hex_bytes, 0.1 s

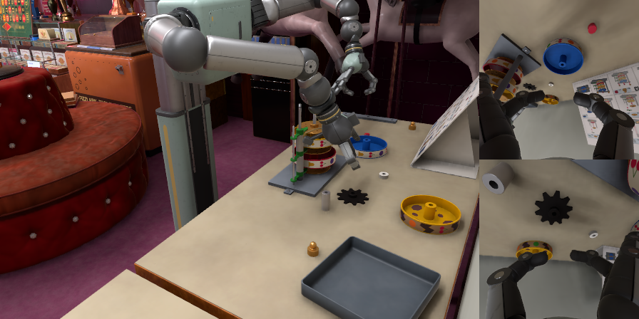R 285 473 938, 49 87 -1, 14 -6 99, 32, tips 0 -26 129, 23 101 131, 0 24 131, -23 102 129. L 396 404 1317, 4 86 -51, 97 8 21, 42, tips 0 31 129, 23 -102 129, 0 -29 130, -23 -99 132. Base. Camera 1385, -3 43 90, 100 6 0

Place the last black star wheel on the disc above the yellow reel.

8717FD8A0800800800C07800800800800800800800800800800800800800800800800800800ABA800800800800800800800800800800800800800800800
